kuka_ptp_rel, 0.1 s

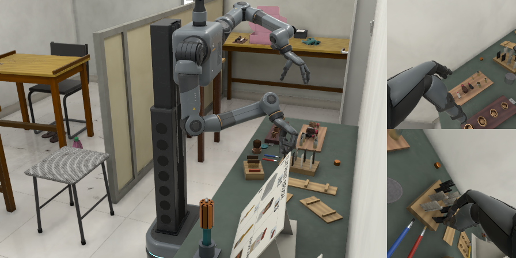R joints 0 13 -34 107 -31 -88 36, 483 -196 83, -7 -41 -91, 98 -18 0, 0, tips 23 38 124, 24 53 121, 6 44 75, -13 40 67. L joints 60 100 -63 126 -99 43 -137, 472 193 284, -3 -16 -99, -98 18 0, 96, tips 17 13 122, 29 -106 123, 6 -107 125, -18 -107 121. Torso joints 719. Base. Camera 583 -1856 885, -27 88 -39, 96 29 -1

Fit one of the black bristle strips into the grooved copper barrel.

R: PTP_REL {A1 0.17, A2 -0.10, A3 0.13, A4 0.69, A5 0.06, A6 -0.70, A7 -0.55}
R: GRIP(0.4)
